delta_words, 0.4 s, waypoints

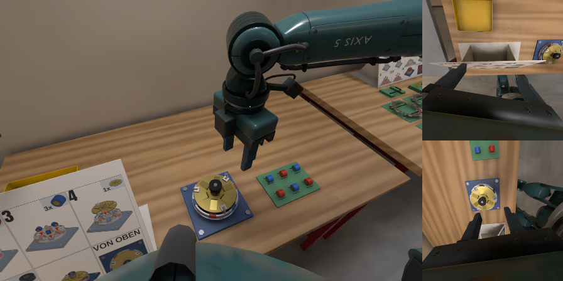R 52 298 258, 0 100 -1, 52 -1 -86, 50. L -361 183 183, 1 100 0, 99 -1 15, 110. Base. Head -8 45. Camera 566, 0 71 70, 100 0 0

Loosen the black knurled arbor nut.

R left 20 down 45 away 14 cw 38 L right 0 B500500500
